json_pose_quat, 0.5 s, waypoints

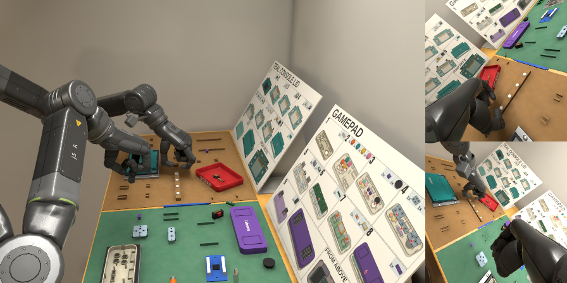R 376 -149 130, 0 0 -100, 98 22 0, 0, tips 21 44 80, 17 47 124, 6 43 74, -10 40 66, -22 38 60. L 533 46 27, 0 0 -100, -80 61 0, 10, tips 18 -29 106, 18 -66 108, 6 -43 75, -10 -40 66, -21 -39 60. Base. Camera 279 -889 538, 33 85 -41, 93 -36 -1
{"right": {"position": [0.376, -0.149, 0.130], "rotation": [0.001, -0.626, -0.780, 0.000], "gripper": 0.000, "thumb": [0.021, 0.044, 0.080], "index": [0.017, 0.047, 0.124], "middle": [0.006, 0.043, 0.074], "ring": [-0.010, 0.040, 0.066], "little": [-0.022, 0.038, 0.060]}, "left": {"position": [0.533, 0.046, 0.027], "rotation": [0.001, 0.444, -0.896, -0.002], "gripper": 0.010, "thumb": [0.018, -0.029, 0.106], "index": [0.018, -0.066, 0.108], "middle": [0.006, -0.043, 0.075], "ring": [-0.010, -0.040, 0.066], "little": [-0.021, -0.039, 0.060]}, "base": [0.000, 0.000, 0.000]}

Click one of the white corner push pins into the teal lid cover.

{"right": {"position": [0.376, -0.148, 0.131], "rotation": [0.000, -0.626, -0.780, 0.000], "thumb": [0.022, 0.045, 0.081], "index": [0.018, 0.047, 0.124], "middle": [0.007, 0.043, 0.074]}, "left": {"position": [0.533, 0.046, 0.026], "rotation": [0.000, 0.444, -0.896, -0.002], "gripper": 0.006, "thumb": [0.018, -0.030, 0.106], "index": [0.018, -0.062, 0.107], "little": [-0.022, -0.040, 0.059]}, "base": [0.000, -0.001, 0.000]}
